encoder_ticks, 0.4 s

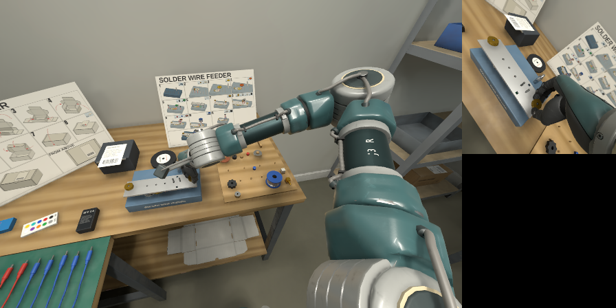R joints 107 53 -118 125 51 -61 81, 505 -126 89, 0 0 -100, 100 7 0, 16, tips 15 31 124, 24 62 125, 6 63 125, -10 40 65, -21 39 58. Torso joints 607. Base. Head -31 44. Camera 123 -46 552, 61 -37 -70, -52 -86 0
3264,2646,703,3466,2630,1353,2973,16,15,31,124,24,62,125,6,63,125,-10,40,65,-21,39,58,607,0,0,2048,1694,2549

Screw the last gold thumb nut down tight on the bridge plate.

3236,2578,730,3459,2629,1186,3194,0,18,56,114,22,49,120,5,49,119,-10,40,61,-21,39,54,611,0,0,2048,1695,2549
